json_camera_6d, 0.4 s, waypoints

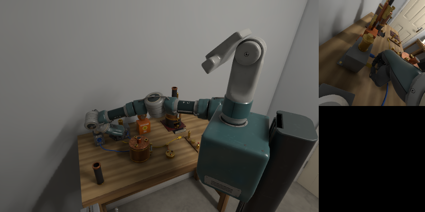R -231 193 1009, 2 80 60, 93 -24 29, 0, tips 16 46 104, 18 61 110, 6 44 67, -10 40 60, -21 40 54. Base. Camera 701, 0 -87 -49
{"arm": {"position": [-0.231, 0.193, 1.009], "rotation": [-0.377, -0.552, 0.744, 0.926, -0.244, 0.288], "gripper": 0.000, "thumb": [0.016, 0.046, 0.104], "index": [0.018, 0.061, 0.110], "middle": [0.006, 0.044, 0.067], "ring": [-0.010, 0.040, 0.060], "little": [-0.021, 0.040, 0.054]}, "base": [0.000, 0.000, 0.000]}

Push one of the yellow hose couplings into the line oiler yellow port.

{"arm": {"position": [-0.234, 0.180, 1.026], "rotation": [-0.373, -0.569, 0.733, 0.928, -0.239, 0.286], "gripper": 0.000, "thumb": [0.021, 0.063, 0.095], "index": [0.027, 0.025, 0.081], "middle": [0.006, 0.045, 0.064], "ring": [-0.010, 0.042, 0.056], "little": [-0.021, 0.041, 0.051]}, "base": [0.000, 0.000, -0.002]}
